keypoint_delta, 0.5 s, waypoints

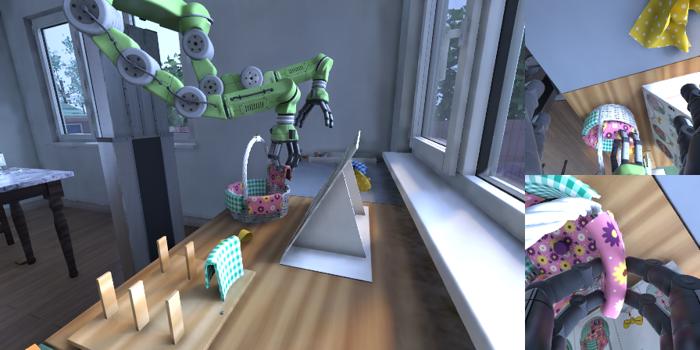R 68 183 844, -5 100 -2, 87 5 49, 15, tips 18 -13 145, 18 18 146, -18 16 146, -18 -16 145. L 219 47 1078, -17 97 -20, 75 0 -66, 126, tips 18 74 147, 18 -74 147, -18 -74 147, -18 74 147. Base. Camera 328, -1 24 97, 100 4 0

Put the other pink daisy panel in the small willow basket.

R497560500515501507490499492t500529483i500457472m500457471r500541473 L500500500 B500500500
